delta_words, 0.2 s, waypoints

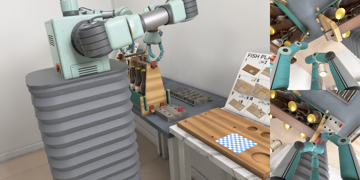R 68 230 1190, -7 98 16, 43 18 -89, 31, tips 0 15 121, 24 14 147, -24 14 147. L -65 219 1461, -2 100 -2, 44 -1 -90, 36, tips 0 -18 121, 26 -15 146, -26 -15 147. Base. Camera 538, -4 31 95, 99 11 0

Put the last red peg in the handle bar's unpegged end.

R right 2 up 22 near 5 open 1t500501499i500500500m500500500 L right 25 up 3 near 12 open 1t500501501i500500500m500500500 B500500500
